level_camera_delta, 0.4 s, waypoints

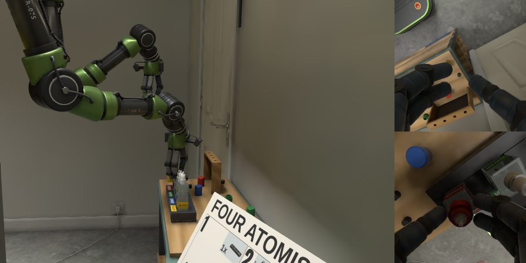R -56 337 1175, 0 100 -1, -38 -1 -93, 27, tips 0 -23 145, 12 21 146, -12 21 146. L -166 110 1420, 0 100 0, 44 0 90, 17, tips 0 18 145, 12 -17 147, -12 -16 146. Base. Camera 1251, 0 16 99, 100 -3 0

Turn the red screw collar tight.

R500500500500390500501t500500500i500500500m500500500 L500500500500500500501t500499500i500500500m500500500 B500500500
